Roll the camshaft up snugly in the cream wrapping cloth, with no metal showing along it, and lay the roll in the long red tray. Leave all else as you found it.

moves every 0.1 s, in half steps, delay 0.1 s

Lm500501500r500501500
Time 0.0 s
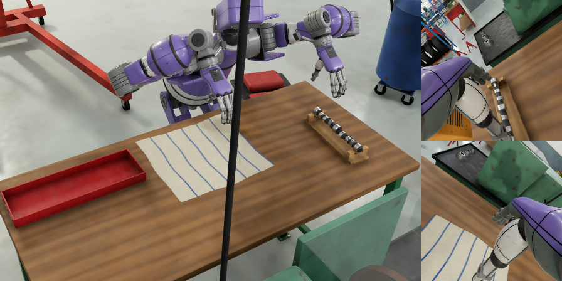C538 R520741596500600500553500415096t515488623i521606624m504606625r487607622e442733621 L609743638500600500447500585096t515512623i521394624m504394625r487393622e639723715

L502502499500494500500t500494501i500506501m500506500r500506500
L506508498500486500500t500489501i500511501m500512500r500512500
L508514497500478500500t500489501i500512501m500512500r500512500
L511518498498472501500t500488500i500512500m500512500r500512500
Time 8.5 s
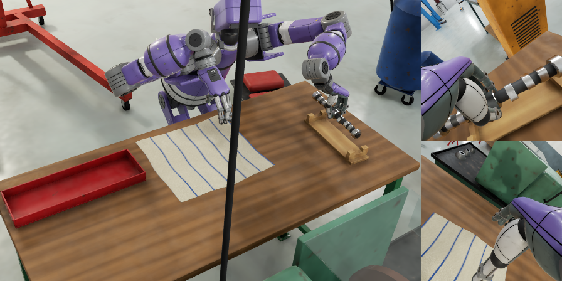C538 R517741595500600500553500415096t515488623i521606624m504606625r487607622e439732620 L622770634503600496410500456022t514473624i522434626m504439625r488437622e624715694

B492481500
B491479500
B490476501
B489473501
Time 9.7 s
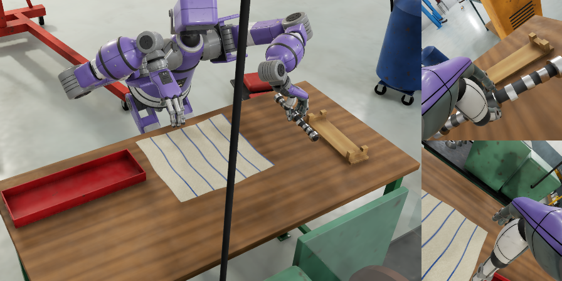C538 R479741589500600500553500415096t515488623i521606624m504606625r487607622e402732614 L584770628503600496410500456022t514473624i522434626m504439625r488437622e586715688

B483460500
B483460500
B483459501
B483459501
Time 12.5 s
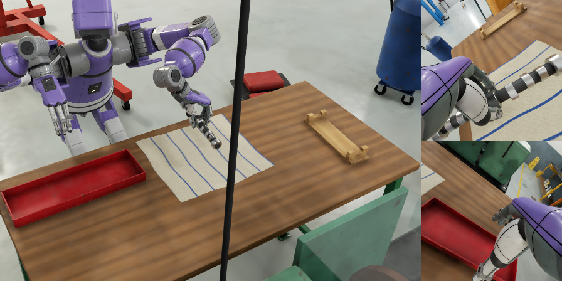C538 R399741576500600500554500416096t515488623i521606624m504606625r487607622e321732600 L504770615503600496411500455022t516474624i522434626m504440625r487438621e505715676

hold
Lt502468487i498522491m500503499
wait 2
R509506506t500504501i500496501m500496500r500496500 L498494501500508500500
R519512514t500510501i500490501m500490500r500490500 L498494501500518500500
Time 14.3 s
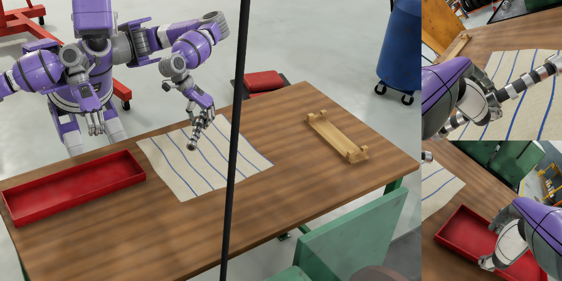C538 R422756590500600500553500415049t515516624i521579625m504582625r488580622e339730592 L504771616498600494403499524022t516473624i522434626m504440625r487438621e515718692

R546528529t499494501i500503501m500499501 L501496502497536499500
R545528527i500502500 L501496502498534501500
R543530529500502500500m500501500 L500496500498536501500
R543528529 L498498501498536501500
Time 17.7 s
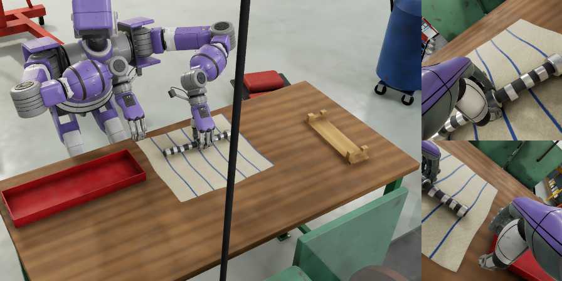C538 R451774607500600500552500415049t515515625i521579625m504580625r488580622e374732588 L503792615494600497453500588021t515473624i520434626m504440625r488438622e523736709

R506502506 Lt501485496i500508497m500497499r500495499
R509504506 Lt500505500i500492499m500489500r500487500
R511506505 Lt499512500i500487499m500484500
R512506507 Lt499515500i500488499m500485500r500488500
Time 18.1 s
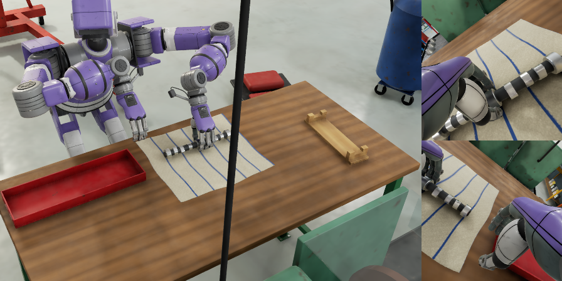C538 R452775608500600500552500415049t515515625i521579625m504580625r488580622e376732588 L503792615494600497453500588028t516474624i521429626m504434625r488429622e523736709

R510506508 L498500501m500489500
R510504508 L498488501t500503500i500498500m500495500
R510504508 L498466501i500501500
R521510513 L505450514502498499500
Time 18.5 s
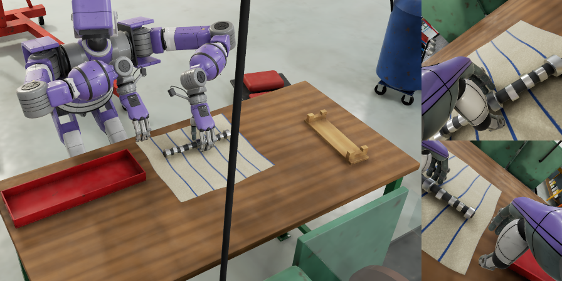C538 R454776610500600500552500415049t515515625i521579625m504580625r488580622e378732588 L503790615494600497453500588052t515487624i521420625m504420625r488421622e523736709

R537518523 L510444537501498497500
R550524531 L519464564502498496500e499494563
R555526535 L525496587504496495500e498508583
R554530534 L528518595504496495500
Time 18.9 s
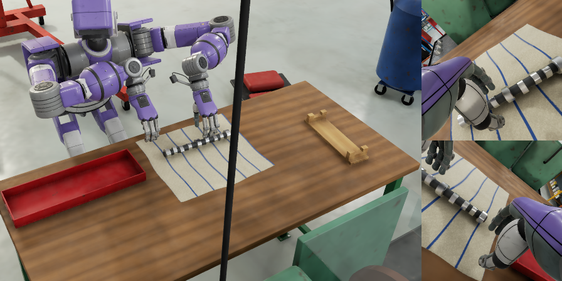C538 R462780615499600500552500415049t515515625i521579625m504580625r488580622e387733590 L506781625496600497451500587051t515486624i521421625m504420625r488420622e523734716

R549534530 L526528591506496494500
R539540522 L522536572504496495500
R522542512 L512542540
R512540504 L507542517
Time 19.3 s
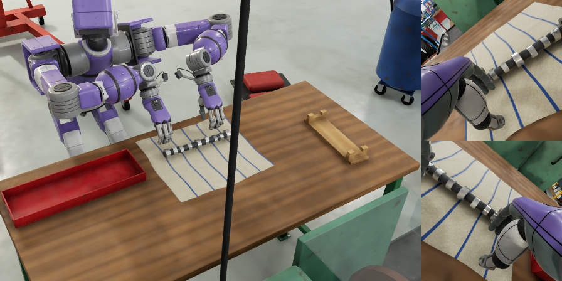C538 R472788620499600500552500415049t515515625i521579625m504580625r488580622e399737594 L511787642500600499448501586051t515486624i521421625m504420625r488420622e522740735

R504532499 L502532503
R502518499 L502520499
hold
R499510498500502500500t501500500 L502510499
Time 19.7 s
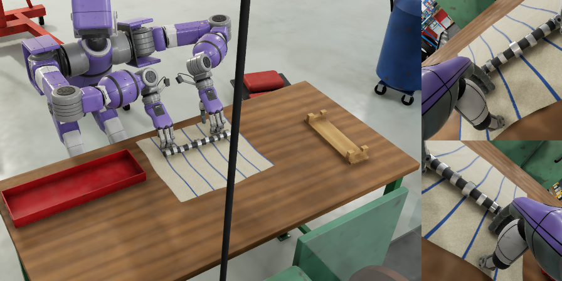C538 R473792620500600500552500415050t514515625i521579625m504579625r488580622e401740594 L512792643500600499449501586051t514486624i521421625m504420625r488420622e521743737

Lt501499501
Lm500500501
hold
R500508500t501505500i500495500m500495500r500495500 Lt500495500i500505500m500505500r500505500
L500508500
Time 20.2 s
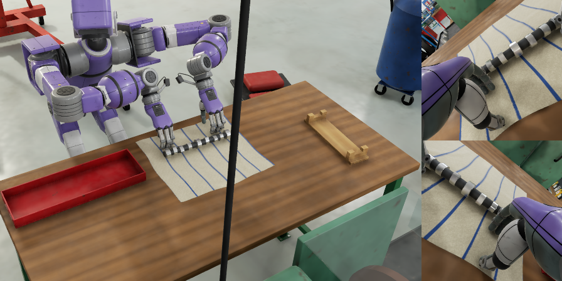C538 R473792620500600500551500414050t514514624i521579625m504579625r488580622e401740594 L512792643500600500449500586051t515486625i521421625m504421625r488421622e521742737

Ri500495500m500495500r500495500 Li500505500m500505500r500505500
R499506498t501505500i500496500m500495500r500495500 L500506500t501495500i500504500m500505500r500505500
Ri500496500m500495500r500495500 Lt501495500i500504500m500505500r500505500
Rt501505500i500495500m500495500r500495500 Lt501495500i500504500m500505500r500505500
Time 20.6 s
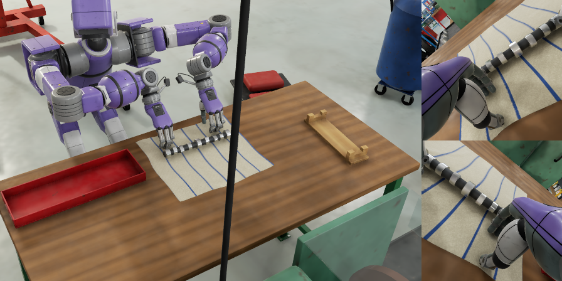C538 R473792620500600500551500414042t514517625i521573625m504575625r488573622e401740595 L512792643500600500449500586043t514484624i521427625m504425626r488428622e521742737

Rt501505500i500495500m500495500r500495500 Lt500495500i500504500m500506500r500505500
R500506500t501505500i500495500m500495500r500495500 Lt500495500i500504501r500505500
Rt500506500i500495500m500494500r500495500 Lt500495500i500504500m500506499r500505500
Rt500506500i500495500m500494500r500495500 L501508502t500494500i500505500m500506499r500505500
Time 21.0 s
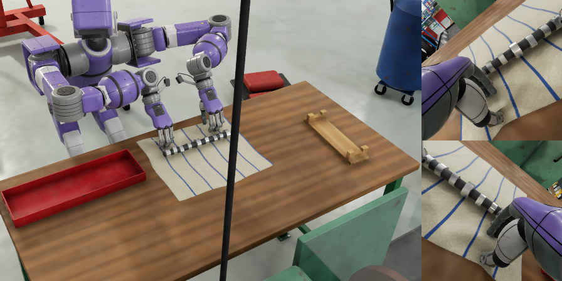C538 R473792620500600500551500414034t515520625i521567625m504572626r488566622e401740595 L512792642500600499449501586035t515480625i521432626m504428626r488434622e521743737

R498506501t500506500i500495500m500494500r500495500 Li500506500m500506500r500505500
Rt500506499i500495500m500494499r500495500 L503506501t500494500i500505500m500505500r500505500
Rt500507499i500495500m500493499r500495500 Lt500493500i500506500m500505500r500505500
Rt500506500i500495500m500494499r500494500 Lt500493500i500507500m500506500r500505500
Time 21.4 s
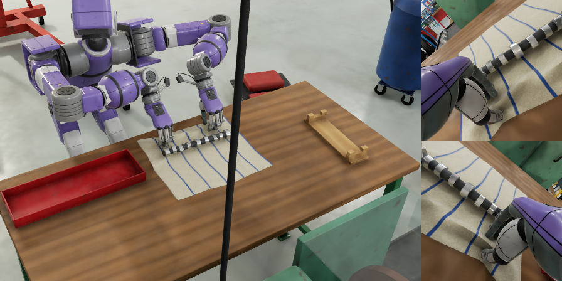C538 R473792620500600500551500414023t515526624i521561625m504567626r488560622e401740595 L512792643500600500449500586025t515476625i521438626m504436625r488440622e521743737

Ri500495500m500494500r500494500 Lt500493500i500506500m500505500r500505500
Rt500504500i500494500m500495500r500494500 L500506500t500493499i500508499m500505500r500505500
Rt500506500i500494500m500495500r500494500 Lt500493500i500509499m500506500r500505500
Ri500493499m500495500r500494500 Lt500493500i500508499m500505500r500506500
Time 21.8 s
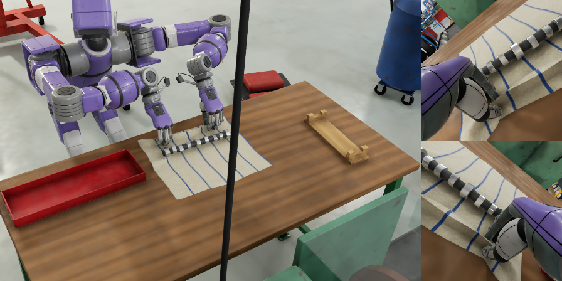C538 R473792620500600500551499414011t515532625i521556626m504560625r488553622e401740595 L512792643500600499449501586011t515469625i521444626m504442626r488447622e521743737

Rt500505500i500496499m500495500 Lt500494500i500503499m500506500r500506500
Rt500506500i500498499m500495500 L500508500t501493500m500506500
Rt500506500m500494500 Lt501493499m500506499
Rt500506500m500495500 Li500504499m500502499
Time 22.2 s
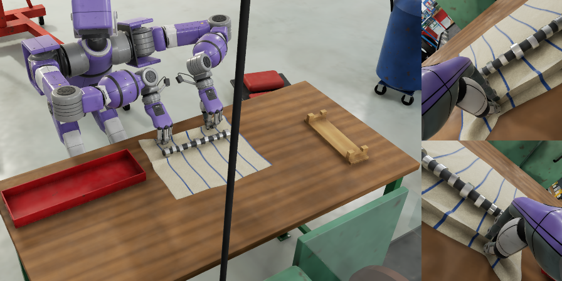C538 R473792620500600500551499414001t515538625i521554626m504554626r488548622e401740595 L512792643500600499449501586000t514464626i521449626m504449626r488453622e521743737

Rt500507499m500494499 L501506502t501488496i499509497m500504498
R499508498t501506499i500497499m500498499 Lt502482493i499512495m501505497
Rt501512496i499493498m500496498 Lt502480493i498513495m501506497
Rt502517493i499489496m501494497 L500506500
R499506498t502519493i499488496
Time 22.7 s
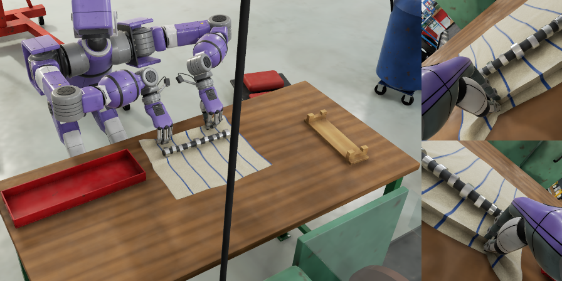C538 R473792620500600500551500414000t514540625i521554626m504552626r488548622e401740595 L512792643500600499449501586000t515462625i522449626m504450625r488453622e521743737

Rt502519493 L500508500
hold
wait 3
R499490496 L506490498
R499474491 L509474496503500501500
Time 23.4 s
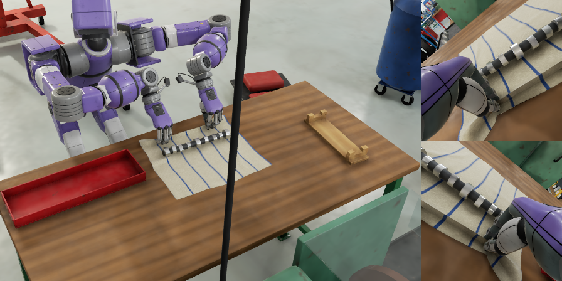C538 R473792620500600500551500414000t515540625i522552626m505552626r488548622e401740595 L512792643500600499449500586000t514462625i520449626m504450625r488453622e521743737

R499466488 L511466495
R498468489500498500500 L509468496
R497482492 L508480497
hold
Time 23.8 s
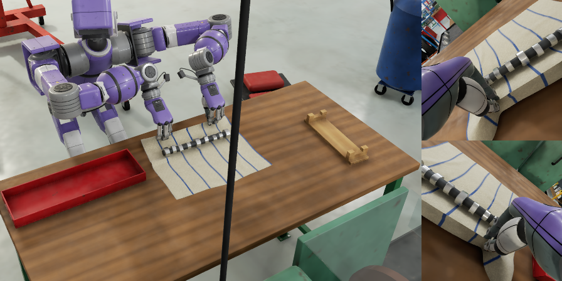C538 R473786618500600500552500415000t515540625i522553626m505552626r488548622e400737594 L513786641500600500449500586000t515462625i520449626m504450625r488453622e521741736

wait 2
R496498498
R498498494 L504498499
R505492479 L513492487
R514486464 L523486470
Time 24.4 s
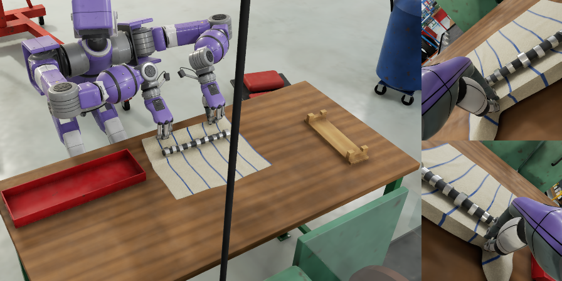C538 R474785618500600500552500415000t515540625i522553626m505552626r488548622e399736594 L514785641500600500449500586000t515462625i520449626m504451625r488453622e521741735

R522484451 L531484457
R525486444 L535484452
R527490443 L534490450
R527496440 L536496449e504486456
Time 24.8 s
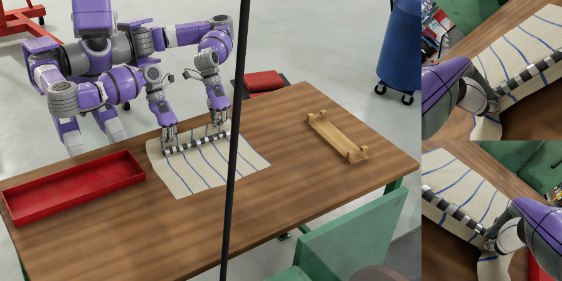C538 R478782610500600500552500415000t515540625i522553626m505552626r488548622e399736594 L518782633499600501449499586000t515462625i520449626m504451625r488453622e523738728

R527502440 L536502449e502484453
R528506442 L536504449
R528512445 L537512451
R525518447 L535518455
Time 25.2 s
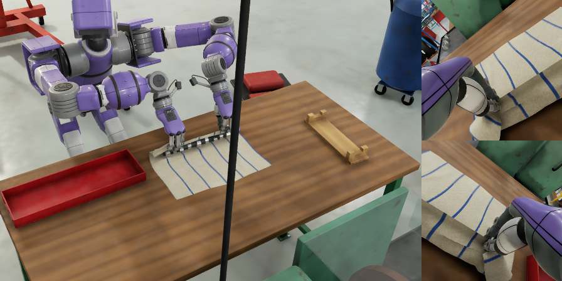C538 R485782598500600501552500415000t515540625i522553626m505552626r488548622e400737595 L525782622499600501449499586000t515462625i520449626m504451625r488453622e523735718

R519522456 L529524464
R513526465 L523524473
R511526473 L518524480
R507522478 L516522484
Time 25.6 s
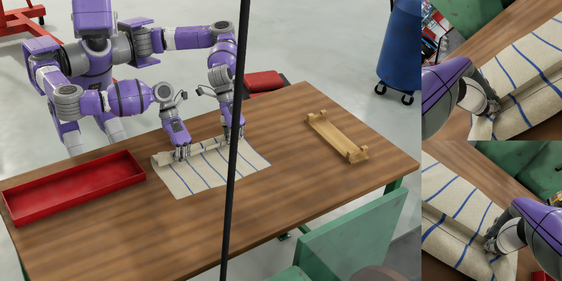C538 R490787590500600501552500415000t515540625i522553626m505552626r488548622e402740595 L530787614499600501449499586000t515462625i520449626m504451625r488453622e523737710

R502514484 L512516492
hold
R497502495
hold
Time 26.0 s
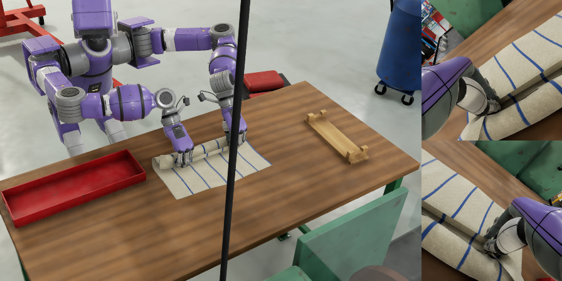C538 R492790587500600500552500415000t515540625i522553626m505552626r488548622e403741596 L531790611500600500449499586000t515462625i520449626m504451625r488453622e523738708

hold
hold
R501500494m500494497 L504504499t502482493
R504502492t501511495i498495497m500499498r499504500 L507504496t501488495i500507497m500499499r499495500
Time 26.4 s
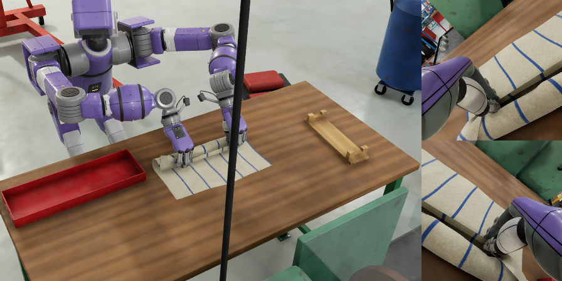C538 R492790587500600500552500415000t515540625i522553626m505552626r488548622e403742596 L531790611500600500449500586000t515462625i520449626m504451625r488453622e523738708

R506502491t500498498i499509500m499508499r499514501 L509504492t500501498i501494500m500490500r500490500
R507498488t500488499i499511499m500512499r500517500 L508500490t500510499i500487500m500488500r500482500
R505494489t500485500i500513499m500514500r501511499 L506494491t500513500i500484499m500486500r500485500
R504488492t500489501i500508500m500509501r501508499 L504488492i500488500r500490500
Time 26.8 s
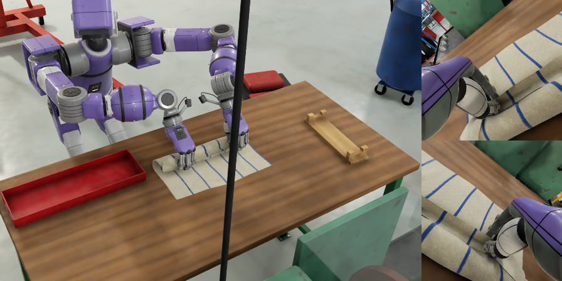C538 R493790586500600500552500415006t515538623i521559626m504559625r487559622e405742596 L533790610500600501449499586006t515464623i521444626m504443625r487443622e523738706

R502474496m500504500 L504474495t500504501i500495500e497482495
R498460501 L498460501
R489452519496500498500 L486452519496500498500i500501500
R475456541491500494500i500499500 L475456541491500494500
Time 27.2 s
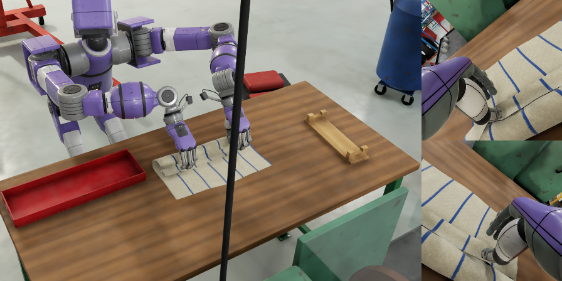C538 R493785585500600500552500415025t515527624i521567626m504567625r488567621e405739597 L533785609500600501449500586026t515474625i521432626m504434625r487433622e523735705

R462472562486500493500 L463472563486500490500
R454490575483502490500 L454490575482500491500
R456508581483502485500 L451506577477500491500
R461516575482500481500 L453518570475500495500
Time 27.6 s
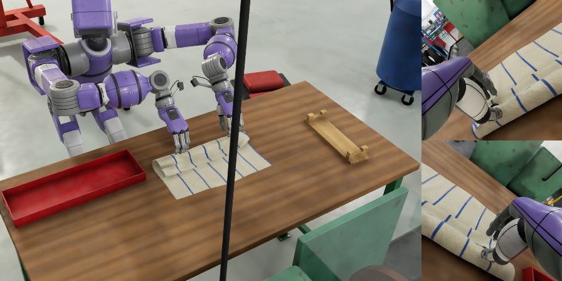C538 R487778596506599490551489415025t515527624i521567626m504567625r488567621e400734595 L526779620506599490449511585025t515473625i521433625m504434625r487433622e523736721

R472524562484500480500 L459526554474498498500
R481526547487502480500 L467526537476498500500
R488524532492502484500 L475522524481500501500
R493518522495500489500 L484516516487500502500
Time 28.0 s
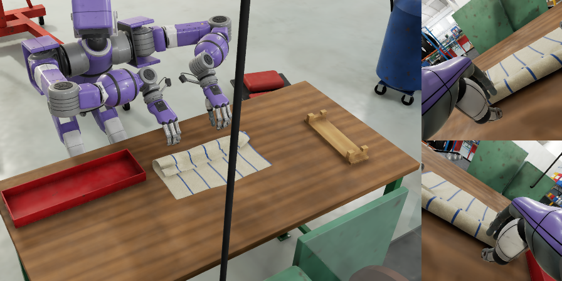C538 R481782609521595478548471417025t515527624i521566626m504567625r488567621e399736594 L518783631510596472448529581025t515473625i521433625m504434625r487433622e521744738

R496510512498500494500 L491510508
hold
R500500500500500500500 L500500500
hold
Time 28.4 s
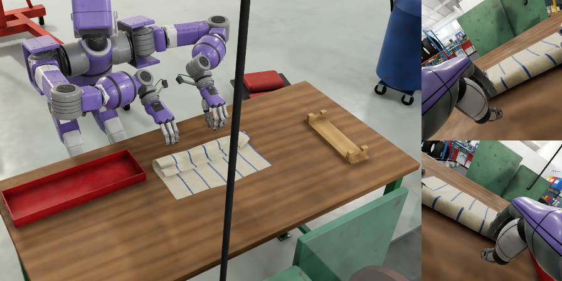C538 R480785612526594476546466418025t515527624i521566626m504567625r488567621e400738594 L515785633509594466448533579025t515473625i521433625m504434625r487433622e520746742

Li500499500
Lt515493499i501487501m500494502r500499500
Lt539476491i502461497m499477505r500488502
Lt549457476i504439483m499444498r497458499
Lt534445462i504443474m500433484r496442490
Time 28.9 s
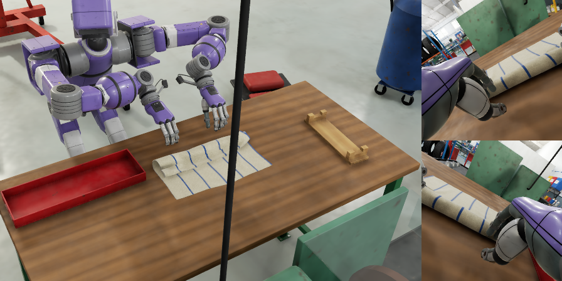C538 R480785612526594476546466418025t515527624i521566626m504567625r488567621e400738594 L515785633509594466448533579030t533466624i522417627m504425628r487430623e520746742

Lt501444457i503466477m501448479r496440474
Lt489464472i502485486m501474484
Lt491485487i501494493m501489491
Lt493496499m500492491r500495495
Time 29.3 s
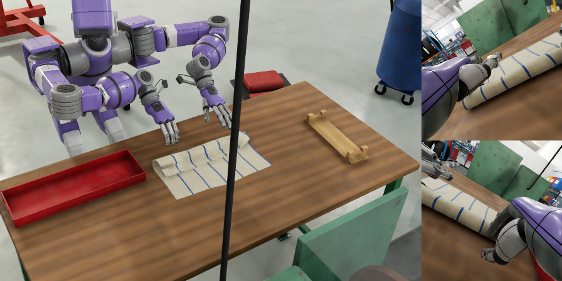C538 R480785612526594476546466418025t515527624i521566626m504567625r488567621e400738594 L515785633509594466448533579028t562401577i526360600m504355610r483360603e520746742

Ri500501500 Lt496498500
Rt515506500i500513501m500505502r500501500 Lm500496496
Rt538523492i502536497m500522505r499512502
Rt548542477i504561483m500555498r497542499 Lt501500500
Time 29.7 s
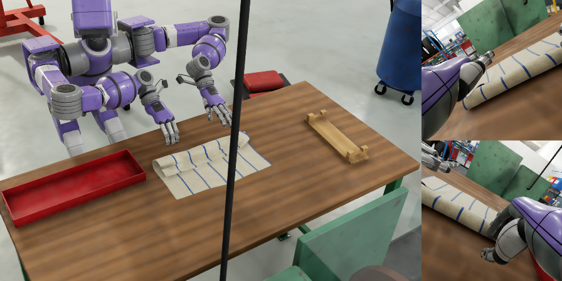C538 R480785612526594476546466418026t519528625i521570626m504568625r488568621e400738594 L515785633509594466448533579030t556396575i527357597m504347602r482355598e520746742

Rt535555462i505558474m500567484r496557490
Rt502556457i503537476m500553478r496560474 Lt499500500
Rt488537471 Lt497499500
Rt491516486i501506493m500511491
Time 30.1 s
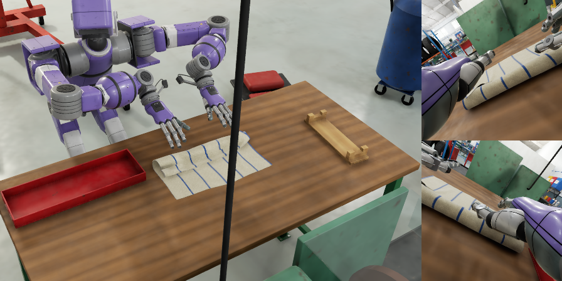C538 R480785612526594476546466418037t570586588i526637603m504639615r483628612e400738594 L515785633509594466448533579030t557397575i527357597m504346602r482355598e520746742

Rt495505497m500508492r500504495 Lt499499500
R500504500t497502499 L500504500t501500500
R501526502t496501501 L499526498
R504552502t498501500 L496550498t499500500
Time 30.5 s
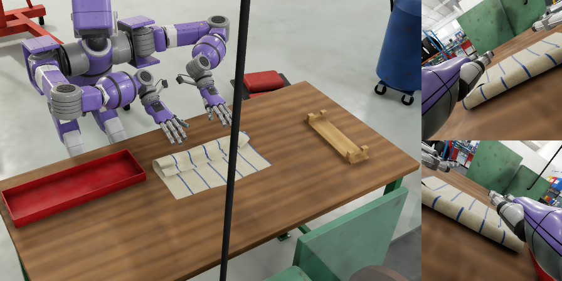C538 R480785612526594476546466418029t557603574i527643597m504652603r483644598e400738594 L515785633509594466448533579030t555396575i527357597m504346602r482355598e520746742

R504560502 L496558498t500500499
R504558502 L496556498t501500500
R502546503 L497546499
R501536502t501500500 L499536498
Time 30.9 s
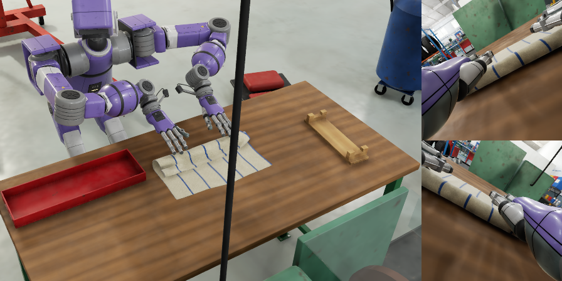C538 R481796612526594476546466418029t556604574i527643596m504653602r483645597e402744595 L515796633509594467448533579030t555396574i527357597m504346602r482355598e520748740

R504526495 L503526493
R510522486t499500500 L507520486500500500500r500504504
R519518470t497501500r499498503 L516516470r499504505
R527514458t496501500r499497504 L526514456r499505505
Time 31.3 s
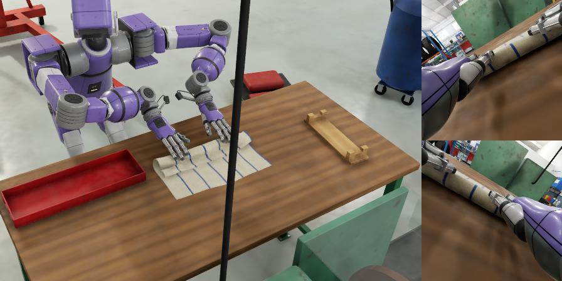C538 R482801611526593475545465418029t557603574i527643596m504653602r483649592e403747595 L515801631510593465449535579030t556396574i527357597m505345600r483351593e521750738

R531512450t499500500r499496506 L530514448m500502502r499505505
R533514449r500492510 L530514448r500505506
R532514447r500494508 L530514448r499504504
R532514447r501491510 L532510447
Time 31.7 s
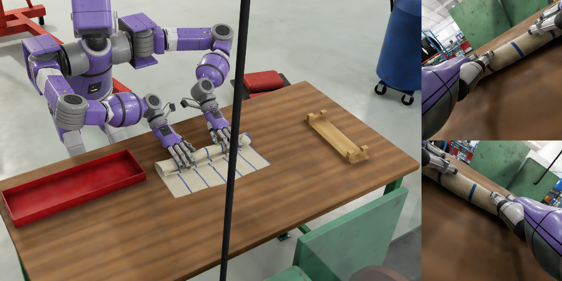C538 R488803602526593474545465418029t554604574i527643596m504653602r482649593e402748595 L521803622510593466449534579029t556396574i527357597m505347602r482354596e523750729

R532516444t502499501r500493508 L534514446r500504504
R534518446503500501500t500500501r500493507 L532514444500500500500t499501502
R532518447502500499500 L532516447r501502503
R532520447t499499502 L532518447500500500500
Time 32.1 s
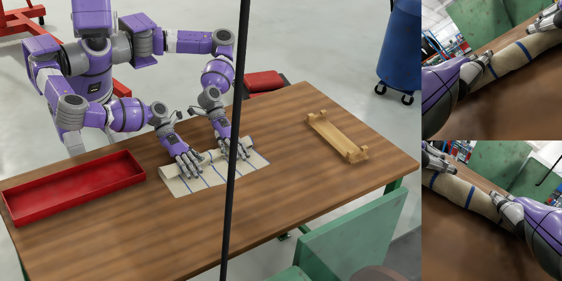C538 R495803591526593474545464418029t557604573i527643596m504653602r483642601e403748595 L527804610510593465449535578028t555395573i527357597m505347602r482358600e524751719

R534518446500500500500t500498503r500501500 L532520444500500500500t501502502r500499500
R532518444r500500501 L534520446499500498500t500502503r500497498
R532518444497500499500r500503498 L535520448501498497500r500497497
R531522443r500504496 L535524448501498497500t502501501
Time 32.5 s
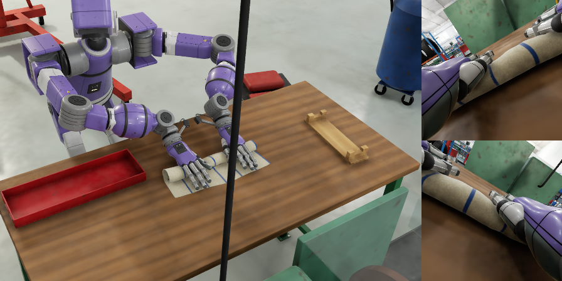C538 R501804581527592474545463419030t557603574i527643596m504653602r482641602e406750597 L533804599510592462449537578030t556397575i527357597m505347602r482357600e524752709

R524522450500502500500 L531526457r500498497
R516522463500502500500r500503496 L524528474t499500500r500497497
R506524477t496501501 L515528487t497499501
hold
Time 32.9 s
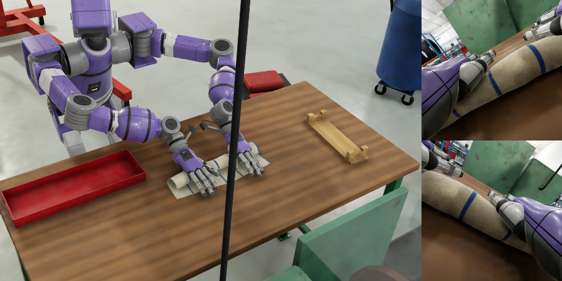C538 R507804572529592472545461419031t558602575i527643596m504653602r482644599e409752599 L538803591510592462449538577031t559398575i527357597m505347602r483356599e523752701

Rt495502501r500501498 Lt498499500r500498498
Rr500502497 Lt496498500r500499499
Rt495502500 Lr500499499
Rr500503497
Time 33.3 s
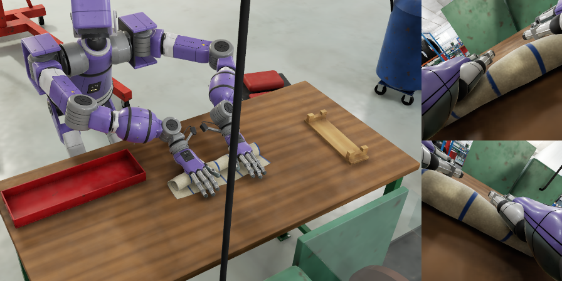C538 R507804572528592472545461419030t557603575i527643596m504653602r483643601e409752599 L538804590511592463449537578030t557397575i527357597m505347602r482354597e523752700

Rt495502500
Rr500503496
Rr500502497
Rr500500499
